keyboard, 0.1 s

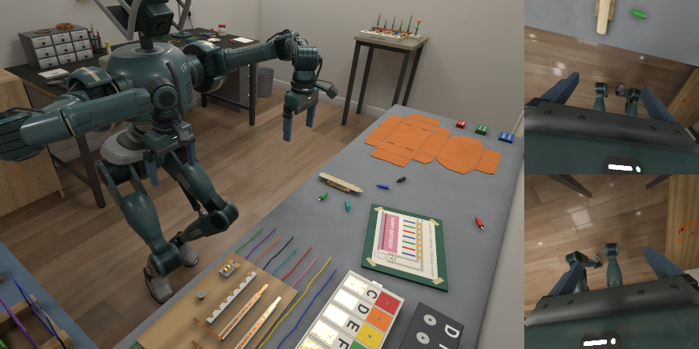R -215 503 734, 0 100 0, -62 0 -78, 110. L 122 467 912, 0 100 0, -62 0 -78, 110. Base. Camera 635, 2 57 82, 100 -3 0

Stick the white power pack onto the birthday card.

B 14 6 -3.5
